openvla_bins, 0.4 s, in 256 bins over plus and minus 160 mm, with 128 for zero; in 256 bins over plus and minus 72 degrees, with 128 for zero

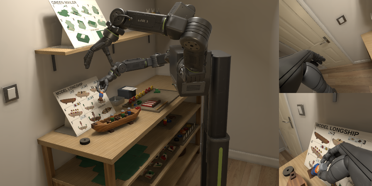R -240 -12 1728, -7 92 -39, -99 0 17, 16, tips 13 24 104, 20 53 105, 5 53 105, -9 36 47, -18 35 43. L -160 -113 1099, 4 95 30, 100 -5 2, 81, tips 13 10 103, 18 -89 104, 3 -90 105, -11 -90 102, -24 -88 86. Base. Camera 1574, -4 -95 -30

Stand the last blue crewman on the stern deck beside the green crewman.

136 139 74 145 72 130 4 128 128 128 128 128 128 128 128 128 128 128 128 128 128 128 128 128 128 128 128 128 255 128 128 128 128 128 128 128 128 128 128 128 128 128 128 128 128 128 128
